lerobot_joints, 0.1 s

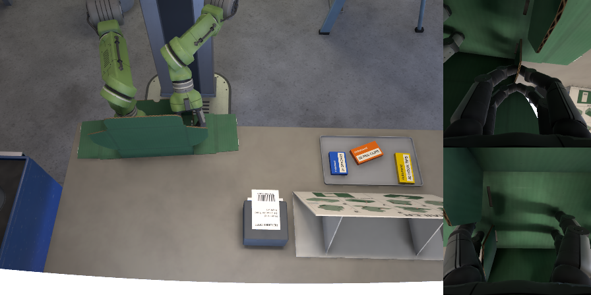R joints -16 -1 45 54 41 -120 -40, 508 -77 835, 0 0 -100, -11 99 0, 126, tips 18 -72 147, 18 72 146, -18 72 146, -18 -72 147. L joints -23 -16 32 93 131 95 96, 527 104 891, 56 14 -81, -24 97 -1, 0, tips 18 7 145, 18 -6 146, -18 -5 145, -18 5 145. Torso joints 759. Base. Camera 1077 210 1898, -45 -1 -89, -2 100 0
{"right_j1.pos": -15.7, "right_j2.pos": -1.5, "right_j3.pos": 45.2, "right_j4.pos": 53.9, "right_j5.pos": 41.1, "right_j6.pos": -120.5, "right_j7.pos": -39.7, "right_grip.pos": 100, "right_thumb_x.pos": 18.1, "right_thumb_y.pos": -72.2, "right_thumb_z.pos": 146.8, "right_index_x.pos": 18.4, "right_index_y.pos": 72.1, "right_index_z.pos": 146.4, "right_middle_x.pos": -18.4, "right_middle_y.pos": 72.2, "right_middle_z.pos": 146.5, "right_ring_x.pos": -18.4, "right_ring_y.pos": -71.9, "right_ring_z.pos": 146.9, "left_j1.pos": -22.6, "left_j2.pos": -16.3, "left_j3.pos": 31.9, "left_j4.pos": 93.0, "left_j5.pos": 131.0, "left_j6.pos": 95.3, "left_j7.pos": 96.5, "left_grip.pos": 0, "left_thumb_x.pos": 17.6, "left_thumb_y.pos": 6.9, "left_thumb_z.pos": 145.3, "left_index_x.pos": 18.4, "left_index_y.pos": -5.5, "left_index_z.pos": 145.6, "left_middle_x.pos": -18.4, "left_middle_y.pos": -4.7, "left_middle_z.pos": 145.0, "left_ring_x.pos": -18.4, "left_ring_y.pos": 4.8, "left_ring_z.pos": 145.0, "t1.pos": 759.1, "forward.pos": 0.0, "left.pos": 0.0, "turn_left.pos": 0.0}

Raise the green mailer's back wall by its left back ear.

{"right_j1.pos": -15.9, "right_j2.pos": -2.6, "right_j3.pos": 46.0, "right_j4.pos": 54.3, "right_j5.pos": 41.1, "right_j6.pos": -121.0, "right_j7.pos": -39.3, "right_grip.pos": 97, "right_thumb_x.pos": 17.1, "right_thumb_y.pos": -68.2, "right_thumb_z.pos": 147.8, "right_index_x.pos": 18.4, "right_index_y.pos": 70.1, "right_index_z.pos": 148.4, "right_middle_x.pos": -18.4, "right_middle_y.pos": 70.2, "right_middle_z.pos": 147.5, "right_ring_x.pos": -18.4, "right_ring_y.pos": -70.2, "right_ring_z.pos": 147.0, "left_j1.pos": -22.5, "left_j2.pos": -16.0, "left_j3.pos": 31.9, "left_j4.pos": 92.5, "left_j5.pos": 130.9, "left_j6.pos": 95.8, "left_j7.pos": 96.2, "left_grip.pos": 0, "left_thumb_x.pos": 18.5, "left_thumb_y.pos": -16.5, "left_thumb_z.pos": 131.5, "left_index_x.pos": 18.4, "left_index_y.pos": 28.5, "left_index_z.pos": 122.6, "left_middle_x.pos": -18.4, "left_middle_y.pos": 28.0, "left_middle_z.pos": 122.3, "left_ring_x.pos": -18.4, "left_ring_y.pos": -27.9, "left_ring_z.pos": 122.3, "t1.pos": 758.0, "forward.pos": 0.0, "left.pos": -0.1, "turn_left.pos": 0.0}
